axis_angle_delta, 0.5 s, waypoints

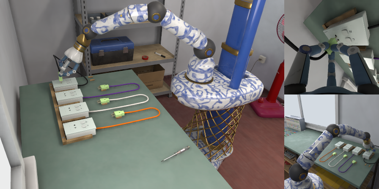R 764 -182 89, 60 1 -80, -39 87 -28, 10, tips 0 -16 146, 5 3 142, -15 8 147. Base. Camera 862 966 686, -36 -76 -54, -92 40 5

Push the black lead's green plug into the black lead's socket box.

position: 0.0 0.1 -0.3; rotation: -0.37 0.93 0.08 0.2; gripper: 0.0; thumb: -0.1 1.3 -0.6; index: -0.6 -0.3 -0.4; middle: 1.6 -1.3 -1.0
base: 0.0 0.0 0.0
